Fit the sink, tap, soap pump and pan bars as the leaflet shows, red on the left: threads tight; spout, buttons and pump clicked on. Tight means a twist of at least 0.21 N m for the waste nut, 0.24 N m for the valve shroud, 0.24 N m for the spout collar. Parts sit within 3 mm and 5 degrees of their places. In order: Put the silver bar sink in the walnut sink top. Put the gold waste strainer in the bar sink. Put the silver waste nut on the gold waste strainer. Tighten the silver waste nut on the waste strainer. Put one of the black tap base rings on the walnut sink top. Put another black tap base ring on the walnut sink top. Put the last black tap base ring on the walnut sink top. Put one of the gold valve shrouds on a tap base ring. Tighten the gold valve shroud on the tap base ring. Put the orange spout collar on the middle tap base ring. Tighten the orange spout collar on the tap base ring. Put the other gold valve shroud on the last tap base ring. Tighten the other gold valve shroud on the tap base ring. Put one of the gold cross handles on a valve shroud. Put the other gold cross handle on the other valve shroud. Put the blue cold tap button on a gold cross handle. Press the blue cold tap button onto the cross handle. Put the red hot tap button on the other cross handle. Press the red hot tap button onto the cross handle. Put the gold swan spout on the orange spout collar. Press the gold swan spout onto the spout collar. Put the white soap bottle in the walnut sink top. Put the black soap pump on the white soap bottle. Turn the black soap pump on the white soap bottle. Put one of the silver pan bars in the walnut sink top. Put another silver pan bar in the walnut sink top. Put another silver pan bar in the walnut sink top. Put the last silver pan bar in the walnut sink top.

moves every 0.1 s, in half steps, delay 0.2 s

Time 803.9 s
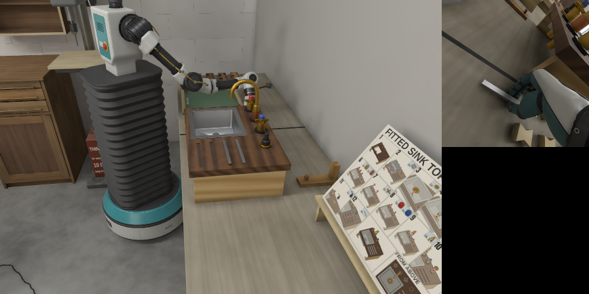C533 R545696614500600500509500400012t515532625i524559626m507559626r490540566l479539559e464644621

Rt501510497i499496498m499496497r500500498l500500499
Rt502518493i498493496m499493495r500500497l500500497
Rt502521492i498491496m499491495
Rr500500497l501501497
Ri498490497m499490496r500500497
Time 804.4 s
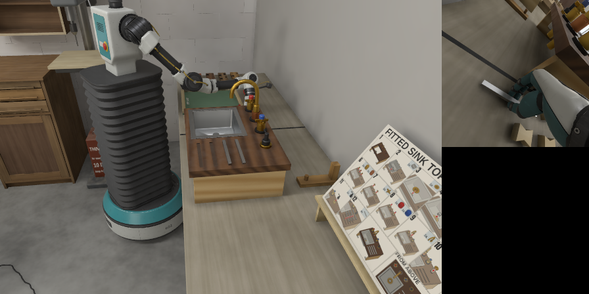C533 R545697614500600500509500400007t515534624i524557625m506557625r490540564l479539558e464644621

Rr500500497l501501498
Rr500500497l500500498
hold
R497494500r500501497l500500498
R497482500
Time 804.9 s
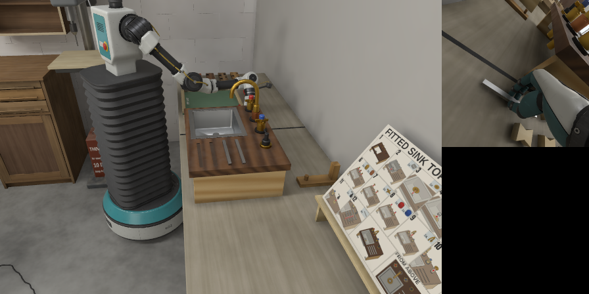C533 R545696614500600500509500400007t516535624i523557626m506557625r490540560l479540554e463644621

R498468501500498500500
R502444509500490500500t501519493i498489496r499501499l500501499
R505426516500480500500
R512400526500466500500
R514384532500456500500r500501499l500501499
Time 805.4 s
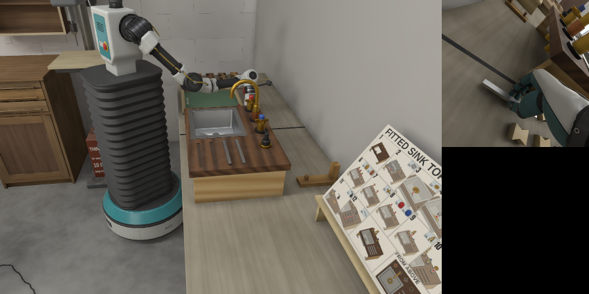C533 R545692614500600500511500401007t515535624i523557626m506557626r490541557l479540552e463644620

R518372537500450500500
R516372538500448500500
R517372540499448498500
R516372538499448498500
R516372538502450499500
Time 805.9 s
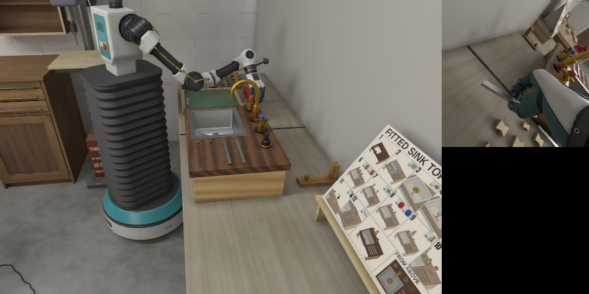C533 R549665622500600500545500411007t515535624i523557626m506557626r490542556l478542551e466642618

R516372538502450499500
R516372538500448500500
R516374538500448500500
R517376535500452500500
R514388532499456498500
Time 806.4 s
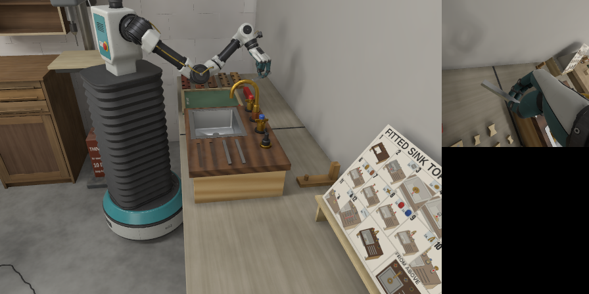C533 R554635631500600500579500439007t515535624i523557626m506557626r490543556l478542551e473633622

R511410527499464498500
R504436519502476499500
R500464510502488499500
hold
hold
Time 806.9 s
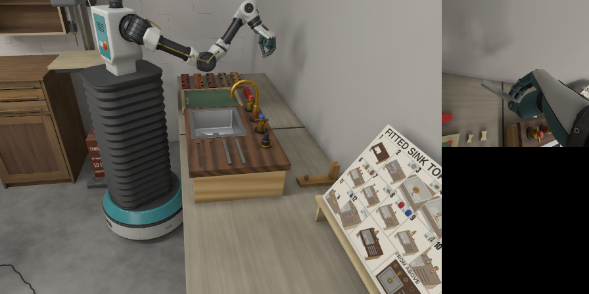C533 R558611639501600500595499468007t515535624i523557626m506557626r490543556l478542551e481619629

R497496500500500500500
hold
B499499498
R496496501 B498495490
B495488478
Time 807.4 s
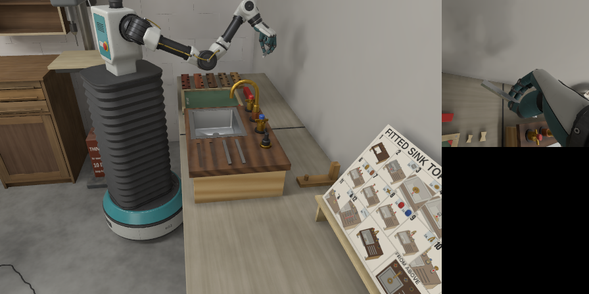C533 R558609639501600500595499470007t515535624i523557626m506557626r490543556l478542551e482618629

B492482466
B488477456
B486472448
B484468440
B482465433
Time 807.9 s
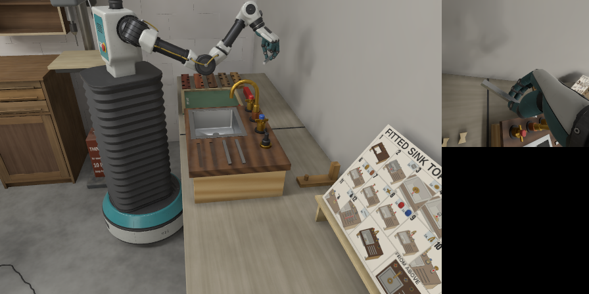C533 R558610609501600500591499459007t515535624i523557626m506557626r490543556l478542551e481619611

B480463428
B479461425
B478461423
B479461423
Rt501518494m500490495 B480462426
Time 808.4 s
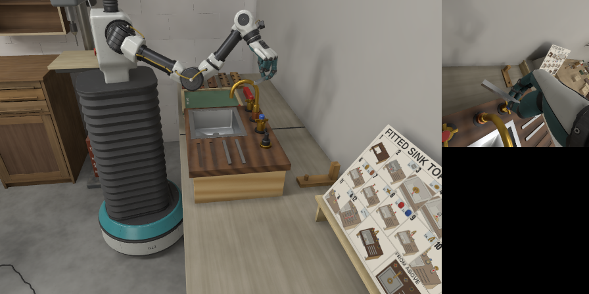C533 R544610541501600500578499437007t515535624i523557626m506557626r490543556l478542551e471619565

B481464431
B483468438
B485472444
B488476453
B491480463
